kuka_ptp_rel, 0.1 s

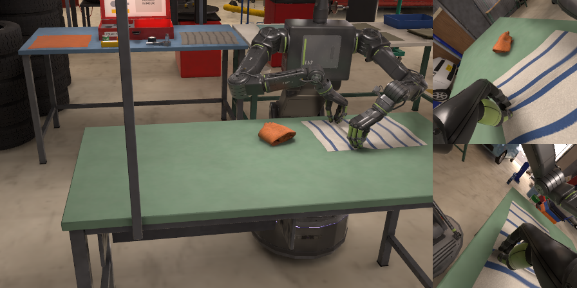R joints 65 28 -72 117 81 -68 -17, 331 29 816, 1 0 -100, -14 99 0, 2, tips 15 36 125, 21 53 126, 4 54 125, -13 48 122, -28 52 109. L joints 66 23 -56 70 86 -76 -45, 556 60 816, 0 0 -100, -13 99 0, 5, tips 15 -34 125, 21 -54 126, 4 -55 126, -13 -50 122, -28 -52 109. Torso joints 307. Base. Camera 2077 -471 1529, -90 1 -43, 1 100 1

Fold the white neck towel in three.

R: PTP_REL {A1 0.17, A2 -0.01, A3 0.13, A4 -0.06, A5 0.22, A6 -0.13, A7 -0.02}
R: GRIP(0.0)
R: SET_thumb({thumb_x -0.2, thumb_y -1.7, thumb_z -0.4})
R: SET_middle({middle_x 0.0, middle_y -2.1, middle_z -0.7})
L: PTP_REL {A1 0.17, A2 0.03, A3 0.08, A4 0.03, A5 0.08, A6 -0.19, A7 0.07}
L: GRIP(0.0)
L: SET_index({index_x 0.0, index_y 2.1, index_z -0.8})
L: SET_middle({middle_x -0.1, middle_y 0.9, middle_z -0.7})
